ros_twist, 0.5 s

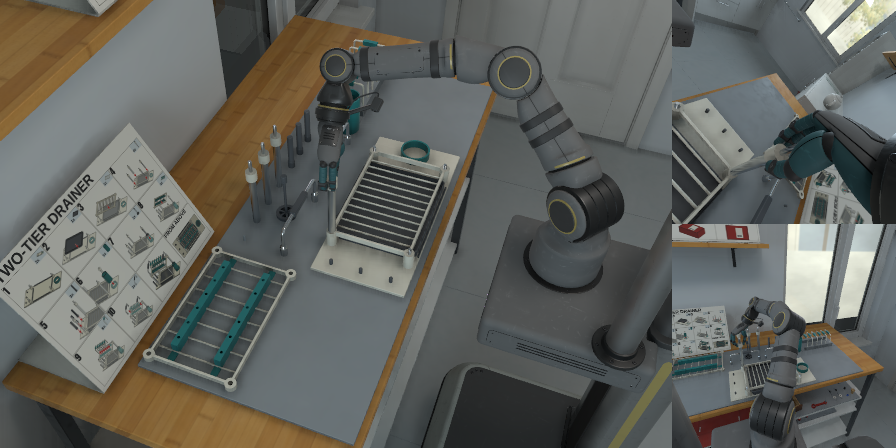R 520 47 201, 1 0 -100, -12 99 0, 20, tips 14 23 105, 20 55 106, 5 55 105. Base. Camera 156 947 1141, 25 -63 -74, -93 -37 0

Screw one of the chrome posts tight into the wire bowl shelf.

twist: {linear: {x: -0.001, y: 0.001, z: -0.001}, angular: {x: 0.00, y: 0.01, z: 0.01}}
gripper: {position: 0.001}
thumb: {thumb_x: 0.005, thumb_y: 0.039, thumb_z: -0.014}
index: {index_x: -0.001, index_y: -0.016, index_z: -0.006}
middle: {middle_x: 0.000, middle_y: -0.017, middle_z: -0.007}
cmd_vel: {linear: {x: 0.000, y: 0.000}, angular: {z: 0.000}}
